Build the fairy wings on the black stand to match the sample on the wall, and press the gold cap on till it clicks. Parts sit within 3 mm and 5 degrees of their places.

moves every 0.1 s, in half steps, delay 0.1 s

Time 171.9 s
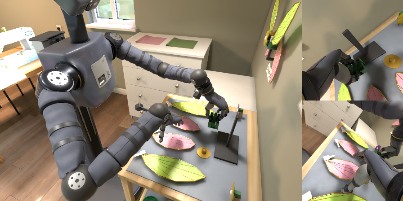C537 R513648394500600501555499584096t515483620i521608623m504608624r487609620l472606601e448612315 L570638402500600500410500543027t515483624i521441626m504440625r487425621l472446609e516616482

R539512581t500506502i500499500m500499500 L512398451500502500500
R539512581t500510503i500498500m500499500 L512400451
R539510581t501500500i500499500m500499500 L515406453
R539512579t500501500i500498501m500499500e555508560 L520416456
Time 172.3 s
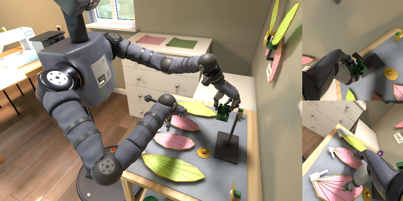C537 R523651414500600501555499584096t515489622i521606623m504607624r487609620l472606601e462617329 L573614390500600500410500544027t515483624i521441626m504440625r487425621l472446609e520601469

R535516573t500505502i500496502m500498501e546506558 L529440461
R531522564t500509502i500495502m500497501 L535468466
R523528548502500500500t500495499i500504499m500502500l500502499 L533496475
R514534529 L527512483e498478486
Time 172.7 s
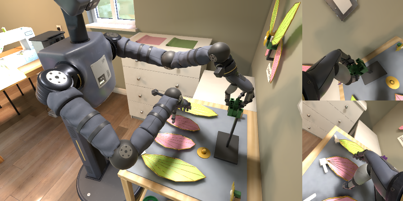C537 R529656426500600501555499584096t515490623i521606624m504607625r487609620l472607601e470618341 L580609383499600500410499544027t515483624i521441626m504440625r487425621l472446609e519590458

R508530515l500501499 L516516492e502486501
R503522503 L508512498e502496508
R498510500 L500508500
R498504500
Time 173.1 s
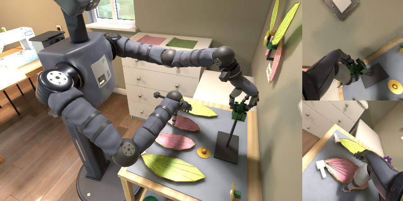C537 R530660427500600502555498584096t515485622i521608623m504609624r487609620l472607600e470621343 L582612382500600500410500544027t515483624i521441626m504440625r487425621l472446609e520589459

L500502500
hold
hold
hold
R500506498 L498502500t501486498i500511497m501502500
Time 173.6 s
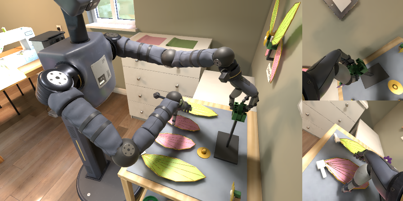C537 R530660428501600502555498584096t515485622i521608623m504609624r487609620l472607600e470621343 L582612382500600500410500544027t515483624i521441626m504440625r487425621l472446609e520589459

R500514498 L498506500t501487498
R498524499 L498508500t501488498i499510497r500500501
R498532499 L500508500
R500530498 L500508500t501488498i499509497m500502499r500501500
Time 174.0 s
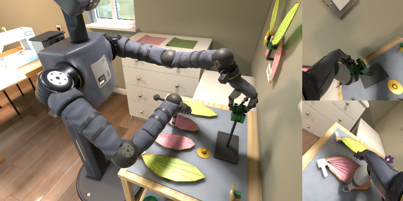C537 R529666427500600502555498584096t515485622i521608623m504609624r487609620l472607600e469623343 L581614382500600500410500543027t514483624i521441626m505440626r487424622l472446609e520590459

R500524498 L500508500t501489499r500502499
R500514500 L500506500
R500506500 Lr500501500
hold
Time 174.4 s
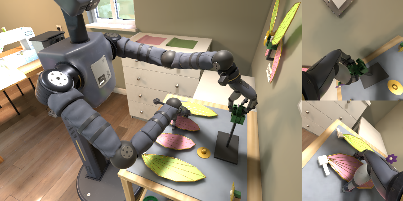C537 R530669427501600502555498584096t515485622i521608623m504609624r487609620l472607600e468624343 L581615382500600500410500544028t515483625i521441626m504440626r487425622l472446609e519591459

Lm500501499
Rt500509503i500491502m500492501r500492501l500494504 Li499508497
Rt500512503i500487502m500488501r500488501l501491506
Ri500491502r500490501 Lm500501500
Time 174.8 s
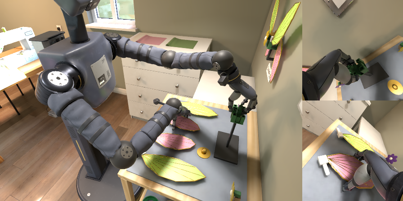C537 R530669427501600502555498584094t515492624i521600625m504601625r488602621l472602603e468624343 L581615382500600500410500544028t515483625i521441626m504440625r487425622l472446609e519591459

Rt500503500i500494500m500487500r500487500l501492504
Rt500492498i500499500m500488500r500499500l500489504
Rt499504501i500499500m500501500r500499500l500496502
Rt499513503i500498501r500499500l499500500
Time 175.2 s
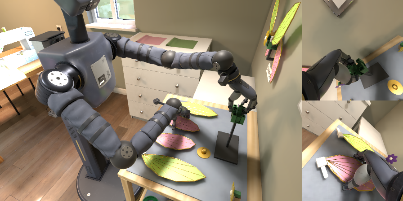C537 R530669427501600502555498584090t515490624i521597625m504594625r487596621l473591609e468624343 L581615382500600500410500544028t514483625i521441626m504440626r487425622l472446609e519591459

Rt500518503i500496501m500504500r500498500l500503499
R500500502t500512502
Ri500494501m500498500
Rt499509501m500497500
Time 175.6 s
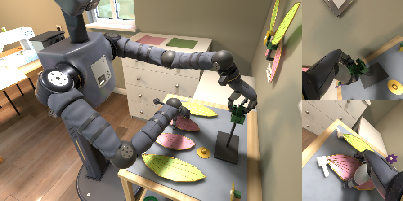C537 R530669427501600502555498584088t516494624i521598625m504596625r487597621l473593608e468624343 L581615382500600500410500544028t515483625i521441626m504440626r487425622l472446609e519591459

hold
hold
L498506500
L498514500
R500498500 L500522500500502498500
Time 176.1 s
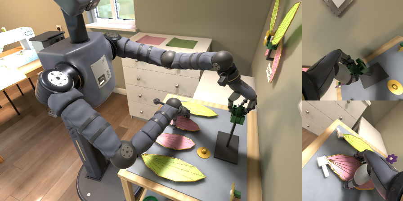C537 R530669427501600502555498584087t515494624i521597625m504595625r487597621l473593608e468624343 L581616382500600500410500544028t515483625i521441626m504440626r487425622l472446609e519592459

R500496500 L500528500
R500488500 L498528500
R500478498 L498526500t501492499i500506498
R502468493503502497500 L500518500t500497500i500502500m500501500
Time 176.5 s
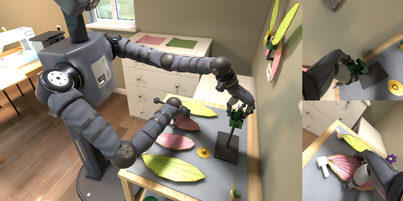C537 R530666427501600502555498584087t515494624i521597625m504595625r487597621l473593608e468623343 L581622382501600500410501544028t515483625i521441626m504440626r487425622l472446609e519596461

R505462486508506492500 L500510500t500501500i500499500m500499500r500499500l500499500
R509464477517508485500 L498504500502498500500t500502500i500498500m500497500r500497500l500497500
R514468467526512479500 Lt500503500i500497500m500496500r500496500l500496500
R518474456531516476500 L500502498500500500500t500504500i500496500m500495500r500495500l500495500
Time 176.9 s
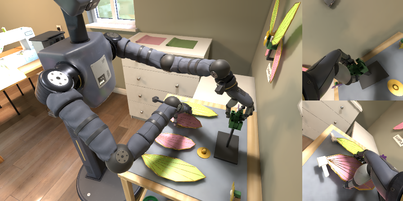C537 R533658422514598516560478577087t515494624i521597625m504595625r487597621l473593608e462625336 L581624382501600500410501544034t515486625i521438626m504436626r487422622l472442609e519596460

R519478452534516471500 Lt500509500i500482499m500486500r500489500l500483500
R521480451533516469500 Lt500509499i500481499m500482499r500488500l500476500
R522478449533518469500 Lt500503499i500485499r500494499l500481500
R524478448535518468500 Lt501497500m500493500r500501499l501490499
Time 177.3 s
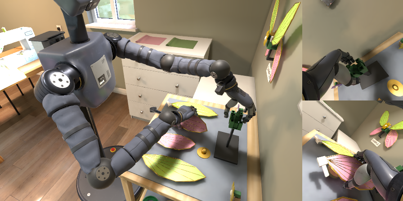C537 R538653413536587534560451563087t515494624i521597625m504595625r487597621l473593608e448630328 L581624382501600500410501544059t515494624i521419625m504420625r487411622l472420610e519596460

R524478448535518466500 L500498500t500495500r500505500l501495499
R525476446533518469500 L500490500r500505500
R527472444532520471500 L500478500t500498500
R531468436532522471500 L500458500
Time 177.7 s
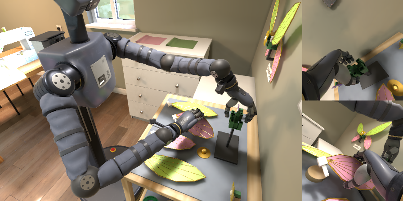C537 R545645400562562547551422535087t515494624i521597625m504595625r487597621l473593608e439629322 L581621382501600500410501544057t515489624i521417625m504417625r487417621l473415609e519595460

R531466434534520473500 L501442504t500504500i500496500m500496500r500496500l500496500
R533460429537522476500 L500446516501506498500t500513500i500488500m500487500r500488500l500489498
R535458429536526478500 L500462533505514495500t500519500i500484501m500480500r500484500l499484495
R534456431535528483500 L501490560506526490500t500518499i500482499m500482500r500483500l500486494
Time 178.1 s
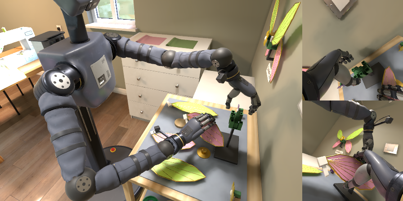C537 R552637386578539549541409508087t515494624i521597625m504595625r487597621l473593608e439627320 L581611386503600502412502548082t515501625i521405626m504404626r487405622l472403606e521591463

R533456434535530485500 L496512582508534490500l500492496e515534597
R530460441533534485500 L487526592508538490500r500494500
R526464448532536488500 L475530589506542490500
R520470456532538488500 L464532586506542492500t500501500
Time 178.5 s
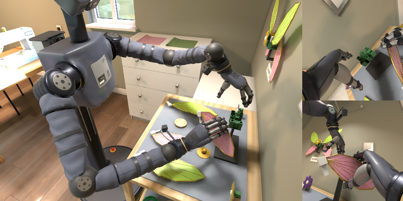C537 R560626370593517533527408471087t515494624i521597625m504595625r487597621l473593608e437635327 L578616406514599504433506574096t515512623i521396625m504394626r487394622l472396602e522600485

R515474463530540488500 L457532583505542497500
R513480470530542488500 L453536580506542499500
R511484477528542489500 L450538579504542501500
R508488482528540489500 L448538577505544503500
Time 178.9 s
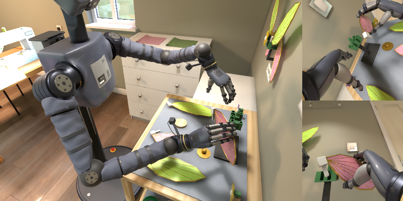C537 R562622363599506509510415449087t515494624i521597625m504595625r487597621l473593608e439645343 L569623422517598503456505589096t515512623i521396625m504394626r487394622l472396602e517607507

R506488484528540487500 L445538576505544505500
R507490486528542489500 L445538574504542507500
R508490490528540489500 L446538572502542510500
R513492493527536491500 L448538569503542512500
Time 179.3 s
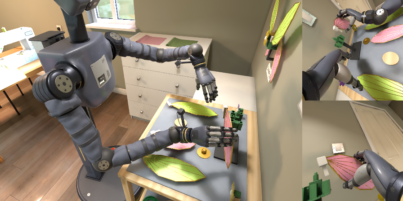C537 R564620359598498480484428433087t515494624i521597625m504595625r487597621l473593608e446649361 L557631438515599501486501599096t515512623i521396625m504394626r487394622l472396602e509610524

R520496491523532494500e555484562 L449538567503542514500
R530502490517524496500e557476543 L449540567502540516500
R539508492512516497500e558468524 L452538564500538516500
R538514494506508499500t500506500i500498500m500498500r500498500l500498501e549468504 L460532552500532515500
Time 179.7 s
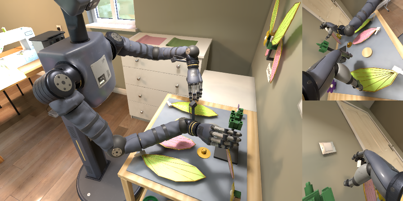C537 R570620356592498461468438428075t515503625i521592626m504593625r487594621l473593608e458644371 L546639452505600499517500599096t515512623i521396625m504394626r487394622l472396602e502611534

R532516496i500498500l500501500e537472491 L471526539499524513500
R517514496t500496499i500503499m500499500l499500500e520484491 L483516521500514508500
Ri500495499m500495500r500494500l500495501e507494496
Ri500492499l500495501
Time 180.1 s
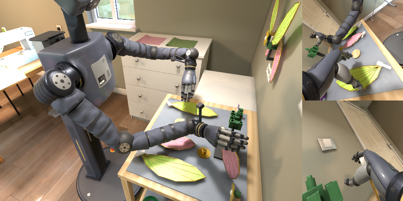C537 R574623355592498460467439428073t515501624i521589625m504589625r487590621l473587610e463640370 L541643457499600499528502596096t515512623i521396625m504394626r487394622l472396602e500611537

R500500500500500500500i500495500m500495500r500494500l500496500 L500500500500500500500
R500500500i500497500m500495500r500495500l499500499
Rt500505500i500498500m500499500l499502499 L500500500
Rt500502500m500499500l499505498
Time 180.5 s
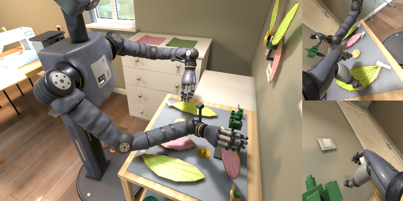C537 R574623355592498460467439428067t515503624i521584625m504585625r488584621l473582611e463640370 L542643458499600498528502596096t515512623i521396625m504394626r487394622l472396602e500611537

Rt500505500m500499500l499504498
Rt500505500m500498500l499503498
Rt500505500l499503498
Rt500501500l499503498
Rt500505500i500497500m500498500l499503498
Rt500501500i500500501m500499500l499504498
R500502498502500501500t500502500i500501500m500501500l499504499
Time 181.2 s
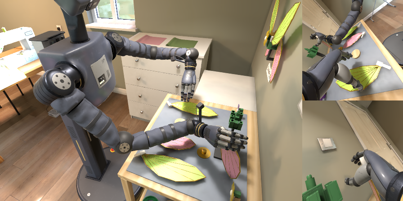C537 R574623355592498460468439428058t515510624i521583626m504582625r488584621l473583611e463640370 L541643458499600499528502596096t515512623i521396625m504394626r487394622l472396602e500611537

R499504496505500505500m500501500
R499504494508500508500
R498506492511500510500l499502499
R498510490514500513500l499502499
